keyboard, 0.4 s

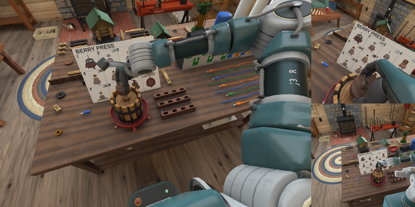R -142 404 376, -25 96 -11, -42 0 91, 47, tips 15 9 124, 24 71 125, 6 72 125, -10 43 56, -22 42 51. Base. Camera 630, 0 82 58, 100 0 0

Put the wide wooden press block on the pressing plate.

> f30 x13 thumb 0 -26 3 index 1 11 2 middle 0 15 4
